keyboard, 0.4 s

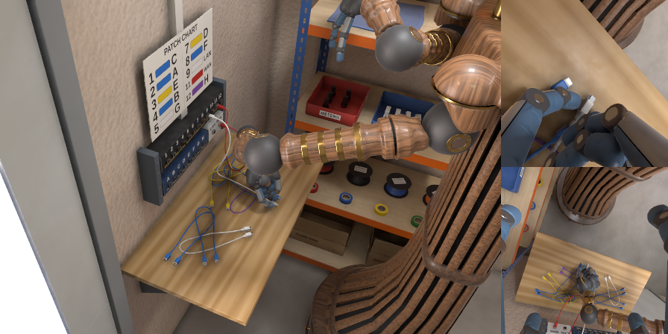R 384 662 1340, 13 97 -21, -71 -5 -70, 195, tips 0 -110 179, 109 0 179, 0 109 179, -109 0 179. L 145 1230 1208, 36 92 -18, 84 -40 -37, 0, tips 0 -21 147, 19 0 179, 0 25 104, -20 0 179. Base. Camera 1254, 3 66 75, 100 -5 0

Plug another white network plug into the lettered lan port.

L> f3 i1 thumb 0 0 1
